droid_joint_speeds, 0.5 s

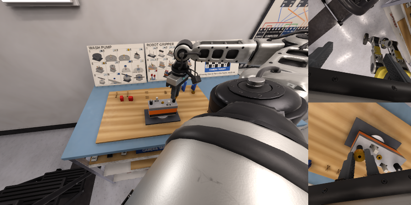R joints 75 108 -79 128 -89 84 -157, 258 -430 168, 0 0 -100, 4 100 0, 22. L joints 15 119 12 114 128 -101 27, 288 365 388, 0 0 -100, 0 -100 0, 110. Torso joints 447. Base. Head -51 45. Camera 92 -63 503, 45 -55 -70, -77 -63 0

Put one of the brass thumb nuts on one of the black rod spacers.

[-0.02, 0.00, -0.03, -0.01, -0.03, -0.05, 0.00, 1.00, -0.01, 0.00, 0.00, 0.00, 0.00, 0.00, 0.00, 0.00, 0.000, 0.000, 0.000, 0.000, 0.00, 0.00]
